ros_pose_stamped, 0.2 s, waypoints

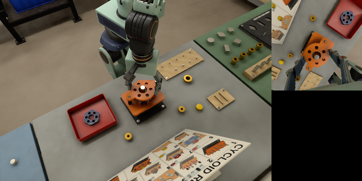R 321 -248 123, 1 0 -100, -87 -50 0, 94. Base. Camera 566 -515 682, -39 36 -85, 73 69 -4
pose: {position: {x: 0.3208, y: -0.2482, z: 0.1229}, orientation: {x: -0.865, y: 0.502, z: -0.005, w: 0.000}}
gripper: {position: 0.0936}
base: {forward: 0.0000, left: 0.0000, turn_left: 0.000}

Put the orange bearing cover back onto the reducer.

pose: {position: {x: 0.3207, y: -0.2481, z: 0.1153}, orientation: {x: -0.865, y: 0.502, z: -0.005, w: 0.001}}
gripper: {position: 0.0843}
